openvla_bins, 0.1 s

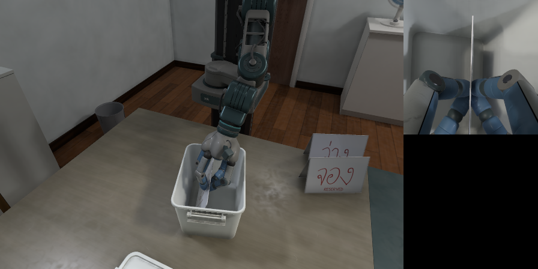R 15 142 718, -32 91 26, -68 -41 60, 1, tips 0 -10 154, 11 0 153, 0 10 152, -10 0 152. Camera 641, -1 -80 -60

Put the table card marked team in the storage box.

128 128 128 128 128 128 0 128 124 130 133 129 130 128 134 130 120 129 132
